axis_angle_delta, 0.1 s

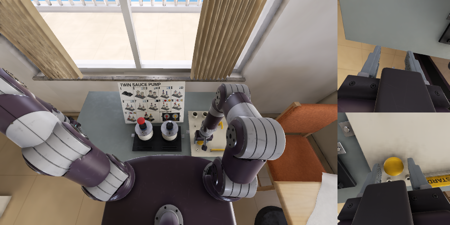R 311 -204 28, -1 0 -100, 0 -100 0, 58. L 274 466 214, -1 -1 -100, 2 -100 1, 54. Base. Head 0 58. Camera 11 1 865, 53 0 -85, 0 -100 0

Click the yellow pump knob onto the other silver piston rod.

right position: 0.0 -0.1 -0.7; rotation: 0.02 -1.00 0.01 0.2
left position: 0.0 0.0 0.0
base: 0.0 0.0 0.0
